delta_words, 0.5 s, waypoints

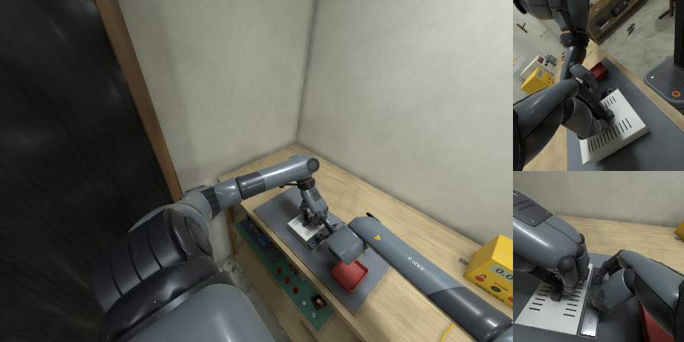R 246 603 394, -31 86 41, 88 10 46, 9, tips 21 27 123, 25 60 123, 6 44 75, -13 40 67. L 198 587 440, -1 100 1, -61 -1 80, 8, tips 16 -32 123, 24 -56 124, 6 -56 125, -13 -57 121. Base. Camera 655, 0 62 78, 100 0 0

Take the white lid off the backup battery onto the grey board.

R right 1 down 19 tipnear 1 tipright 1 open 17t489492502i501518504m500500500r500500500 L left 1 up 6 away 4 tipaway 0 close 8t506462481i498520490m500511494r500506497 B500500500
